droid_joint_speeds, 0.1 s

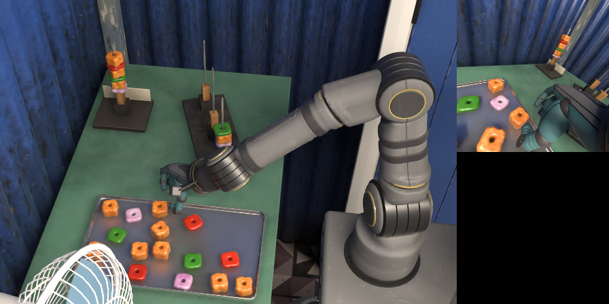R joints 74 7 83 127 -68 34 128, 491 -9 819, 35 21 -91, 50 -86 0, 24, tips 13 14 91, 13 64 92, 6 37 62. Torso joints 369. Base. Camera 260 753 1814, 10 -67 -74, -99 -14 0

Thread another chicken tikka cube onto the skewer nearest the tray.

[-0.86, 0.58, -0.64, -0.12, -0.70, 0.39, 0.51, 0.70, 0.000, 0.000, 0.000, 0.000, 0.000, 0.000, 0.000, 0.000, 0.000, 0.000, 0.000, 0.000, 0.00]
